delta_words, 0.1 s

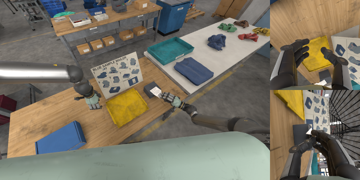R 230 707 415, -84 1 54, -1 -100 1, 0, tips 0 -6 143, 23 -2 145, 0 7 147, -23 -2 144. L -261 620 306, -2 99 10, -11 -10 99, 33, tips 0 26 145, 23 -24 147, 0 -25 147, -23 -24 147. Base. Head -6 56. Camera 1586, 0 83 56, 100 0 0

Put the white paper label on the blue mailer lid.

R right 13 up 14 near 20 tipaway 0t500508495i500499500m500489495r500499500 L right 0 close 1t500500500i500500500m500500500r500500500 B500500500 E500500
